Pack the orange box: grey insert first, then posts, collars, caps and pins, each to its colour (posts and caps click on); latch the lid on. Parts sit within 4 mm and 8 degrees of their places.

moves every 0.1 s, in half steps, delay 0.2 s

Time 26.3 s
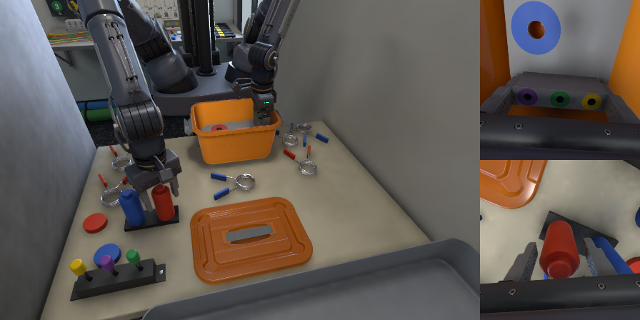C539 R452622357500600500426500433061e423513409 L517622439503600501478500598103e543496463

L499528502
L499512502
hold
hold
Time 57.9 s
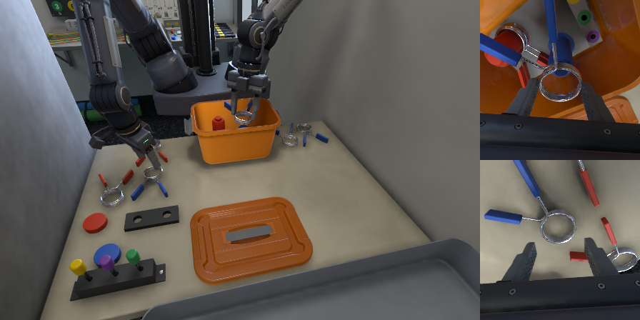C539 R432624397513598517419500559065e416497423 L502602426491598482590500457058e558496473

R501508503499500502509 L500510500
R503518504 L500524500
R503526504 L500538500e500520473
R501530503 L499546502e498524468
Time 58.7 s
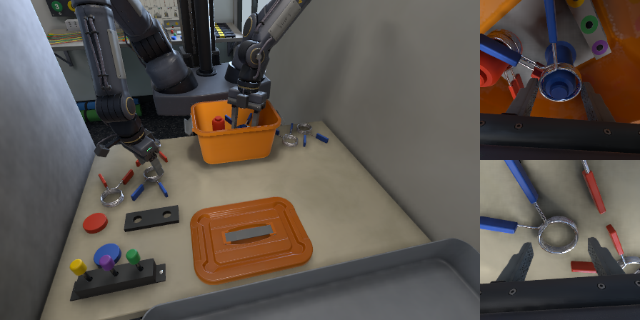C539 R432632397512598517419500559074e417503417 L502618426491598481590500457058e555504461

R501512503 L500548504
R501506503 L500528504
L501512503
hold
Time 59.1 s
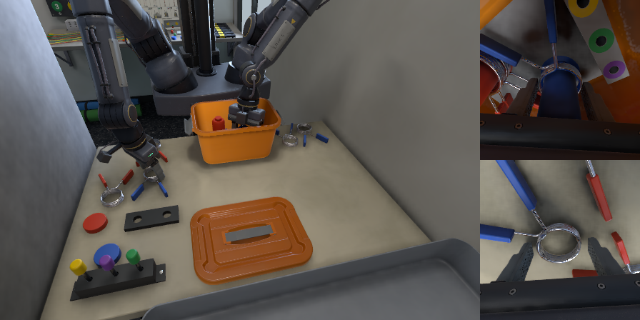C539 R432636398512598517419500559074e417505415 L502629426491598481590500457058e552510454

hold
hold
R499498502500500500479 L499498502500500500510
L499498502500500500507
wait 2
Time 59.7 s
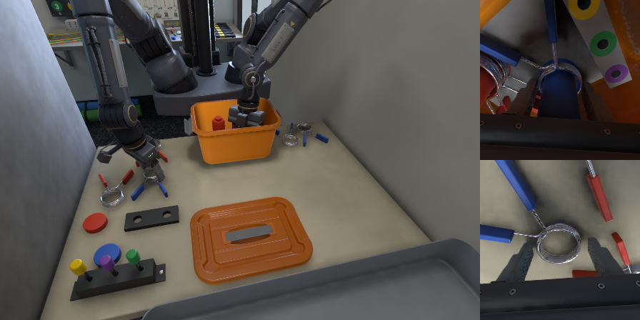C539 R432636398512598517419500559074e417505415 L502630426491598481590500457059e552510453

hold
hold
hold
R501500503500500500493
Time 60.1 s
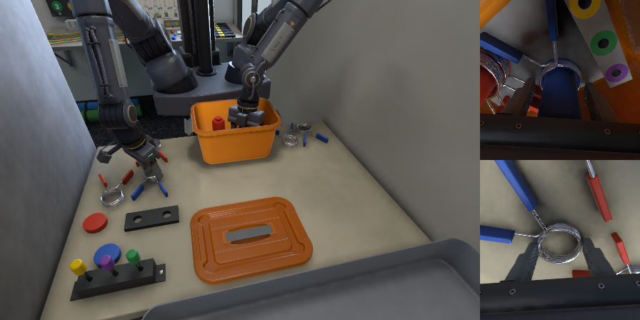C539 R432636398512598517419500559059e417505415 L502630426491598481590500457065e552510453

R501492503500500500504 L501494503
R503480504500498500500 L501482503
R507460504500490500500 L501458503
R515440510500480500500 L500430500
R522426513500470500500 L500402500
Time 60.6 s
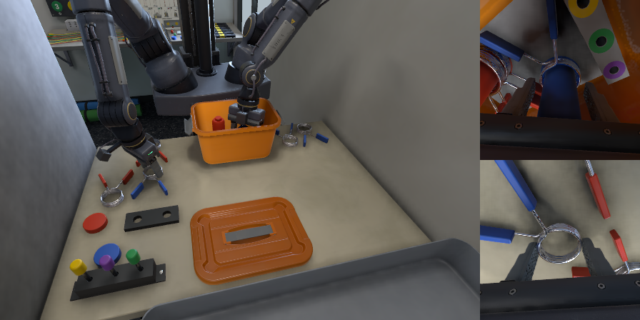C539 R433632398511598517417500556059e417502418 L502626426491598481590500457065e553507456

R529424517500462500500 L501380503
R532426516500458500500 L509386509502486501500
R532428516500458500500 L521412515502460501500
R532426516500458500500 L534446522503438499500
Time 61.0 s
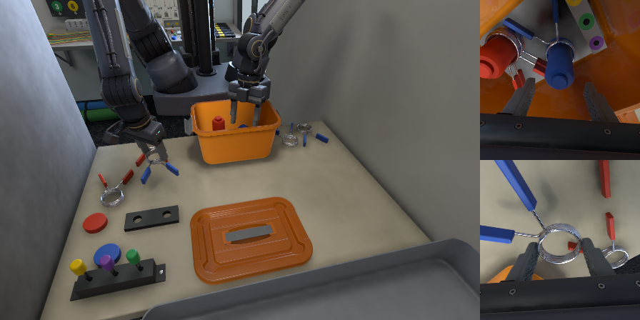C539 R438616401506598519406500533059e419492428 L503603427492598481592500461065e557495473

R532426516500458500500 L541476525504426500500
R534428517500454500500 L546492528504418500500
R536434518501452498500 L547498531504416500500
R537450519501450498500 L543498531504418500500
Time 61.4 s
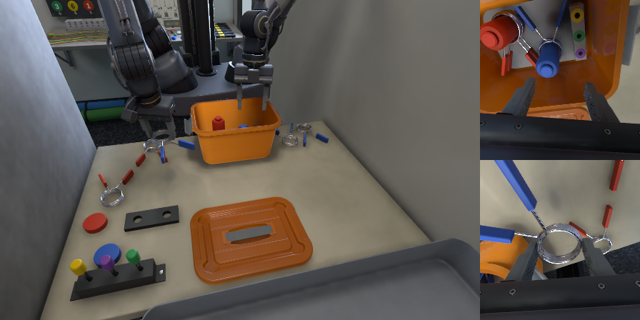C539 R445601404500598520400499501059e418486438 L511596431502598482599500511065e554488484

R541468521500444500500 L545500531504416500500
R545488523500440500500 L546500530504418502500
R547496522500438500500 L545500531503418504500
R546498521500440500500 L542500532503418504500
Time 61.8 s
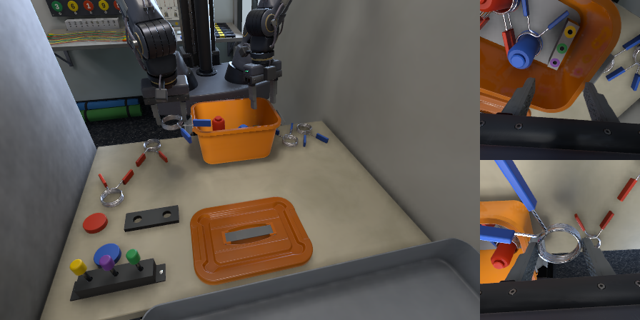C539 R454594408492598519408500462059e420484441 L521596437510599488575500566065e551485490

R546498521501440498500 L542500532503418504500
R546500521501438498500 L541498530503418504500
R546500521498438499500 L541500530503418504500
R546498521498438499500 L540504531501416503500
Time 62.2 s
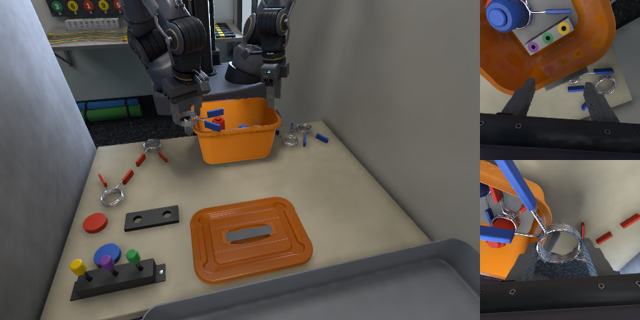C539 R464594412484598514434500425059e425485439 L530596444511599497524500597065e551484495

R547498522500438500500 L540510531500418504500
R548498520501438498500 L539516529498418504500
R547498517501440498500 L539524529498420504500
R546498519501440498500 L537530528498420504500
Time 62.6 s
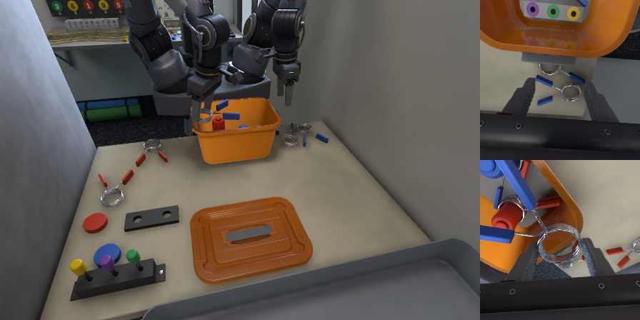C539 R474594416480598505474500403059e431486438 L539598450508600503464500593065e551483499

R546500519500440500500 L536536527499422502500
R548500520498440499500 L536538527497424501500
R548498520498438499500 L538540526497422501500
R550498521501438498500 L538542526495420502500
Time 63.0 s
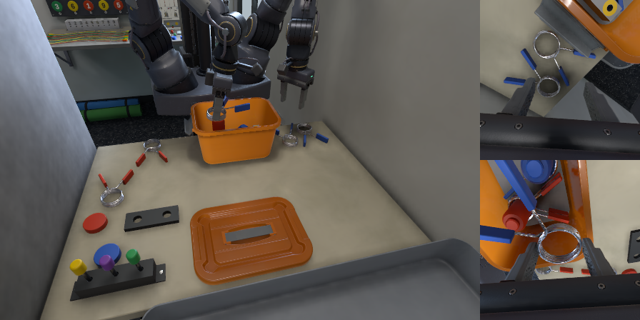C539 R484594420480598496519500402059e437487438 L547606455503600505419500558065e553484498

R548498520501440498500 L537542525496422500500
R548500520500438500500 L537542528496422500500
R548500520500438500500 L538540526496422500500
R543514517500446500500 L537538525496426498500
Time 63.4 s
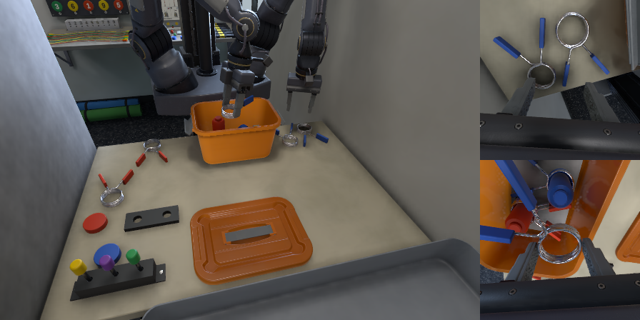C539 R495594424484598487560500420059e442489437 L555615461500600503400500504065e556486494

R529536513501464498500 L530532520496436498500
R516546508501478498500 L525526517498448499500
R504538504 L517516511498464499500
R499520502 L508508506498482499500
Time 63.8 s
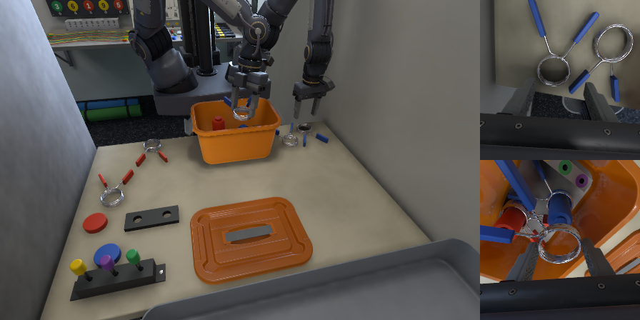C539 R502600426488598484581500442059e449493435 L562623465499600501410500457065e559489489

R496508503
R497500501500500500500 L497498501501498498500
L497498501
hold
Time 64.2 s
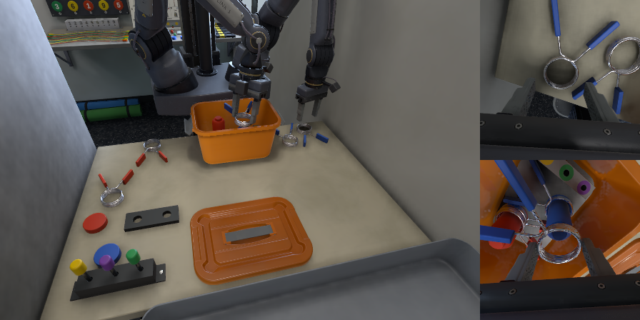C539 R502603426488598483582500442059e451494434 L564624466500600500414500449065e559490488

hold
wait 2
R497498501 L496496500
hold
hold
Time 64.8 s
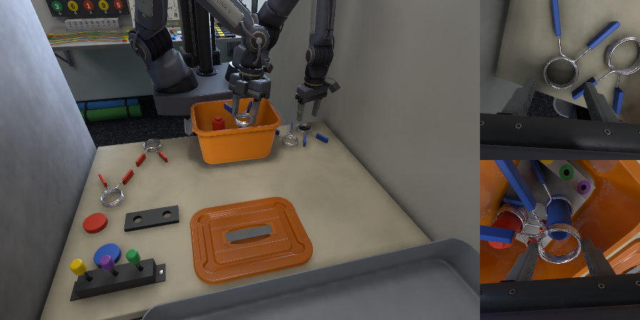C539 R502603426488598483582500442059e450494434 L564624466500600500414500449065e559490487

hold
R497512501502500501500 L497508501500502500509
R497524501504500500500 L497518501
R497534501 L497526501
